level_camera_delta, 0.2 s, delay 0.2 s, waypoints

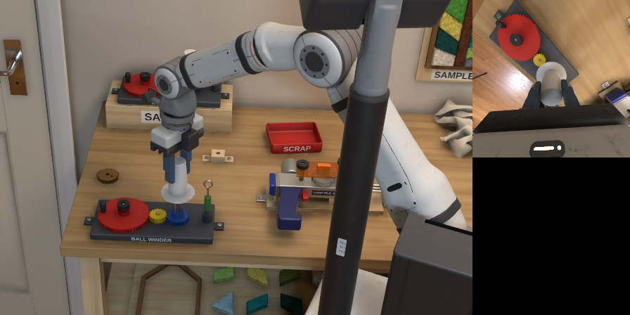R -83 972 1330, 0 100 -1, 62 0 78, 37. Camera 1111, 2 57 82, 100 -4 0

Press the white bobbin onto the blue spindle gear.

R499518494500499500491
